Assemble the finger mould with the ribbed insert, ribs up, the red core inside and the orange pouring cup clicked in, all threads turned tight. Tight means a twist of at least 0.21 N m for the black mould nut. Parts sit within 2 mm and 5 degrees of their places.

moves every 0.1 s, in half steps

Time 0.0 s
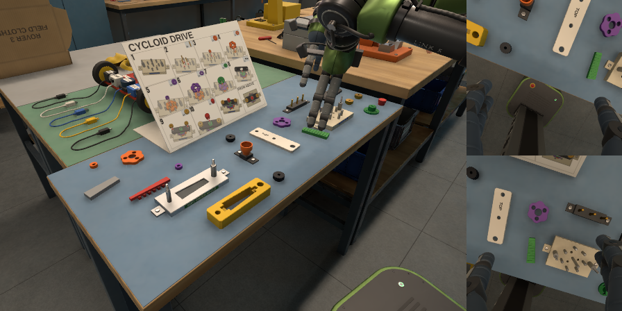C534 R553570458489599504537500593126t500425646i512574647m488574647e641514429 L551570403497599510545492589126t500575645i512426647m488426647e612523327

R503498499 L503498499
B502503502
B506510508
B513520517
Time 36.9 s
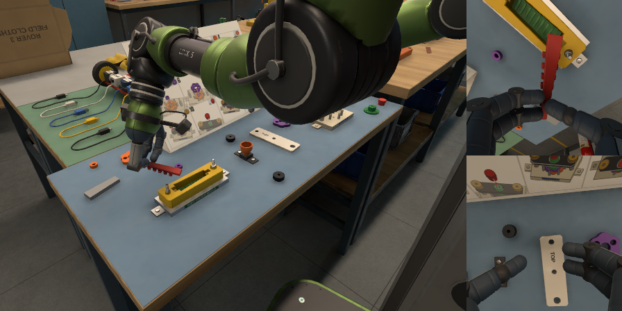C534 R516590442479597513568505573044t500470631i512530633m488530633e599517389 L455589376483597516474511404000t500509629i512492630m488492630e520519316

L537484508492586519500
L538488509489586517500
L538492509487584516500
L540496510485584515500
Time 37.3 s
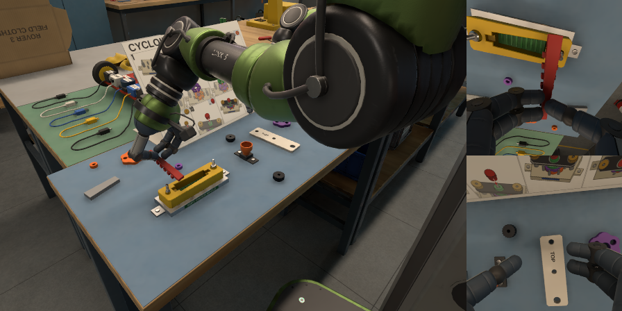C534 R516590442479597513568505573052t500465632i512534633m488534633e599517389 L461587378482597519432501427000t500509629i512492630m488492630e526519307

L540498510486584513500
L540500510485584510500t500493495i500504498m500503499
L540500510483584507500
L538502509481584506500
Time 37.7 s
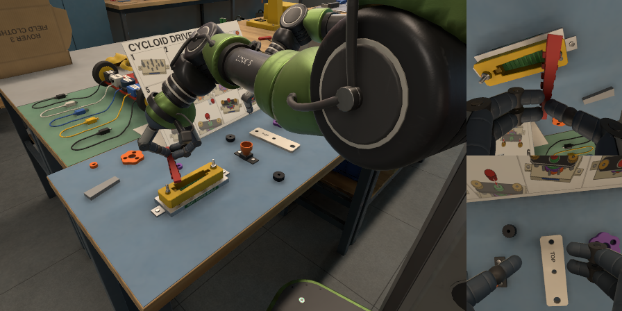C534 R516590442479597513568505573052t500465632i512534633m488534633e599517389 L467587379485597518406491467000t500509629i512491630m488492631e530518299

L538502509480584503500
L538506509481586501500
L537510511482586500500
L536514510482586500500
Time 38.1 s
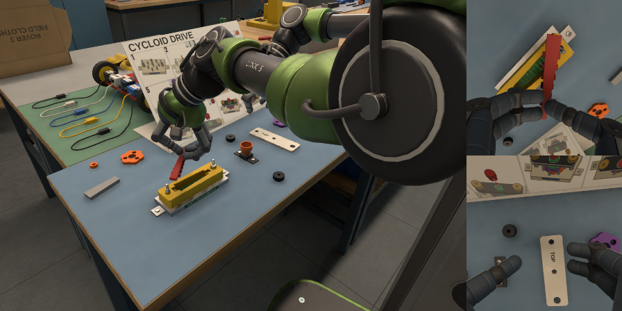C534 R516590442479597513568505573052t500465632i512534633m488534633e599517389 L473588381491599513402489515000t500509629i512491630m488492631e531517294

L534518509483584498500
L533528511482582495500
L531540510481576492500
L523544508486556493500
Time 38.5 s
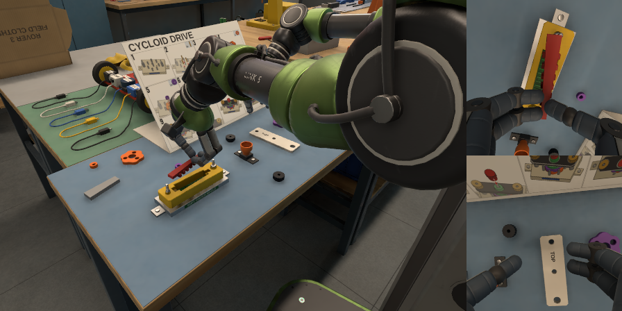C534 R516590442479597513568505573052t500465632i512534633m488534633e599517389 L479592382498600505419495558000t500509629i512491630m488492631e532517294

L513542505491536495500
L506530501
hold
hold
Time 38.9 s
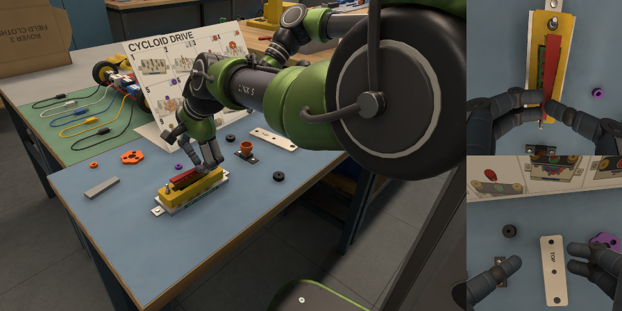C534 R516590442479597513568505573052t500465632i512534633m488534633e599517389 L481598383500600501429499571000t500509629i512491630m488492631e531517296

hold
hold
L501504498501500498500
L504510497
L504516497
